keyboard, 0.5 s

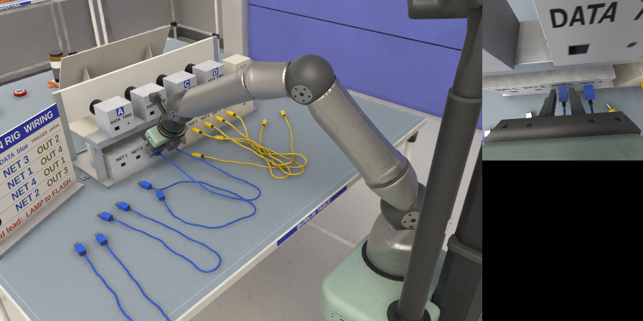R -259 691 1132, -45 79 41, 68 1 73, 25. Base. Camera 752, -1 54 84, 100 2 0

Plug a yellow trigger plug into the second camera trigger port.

> d47 r26 s1 q6
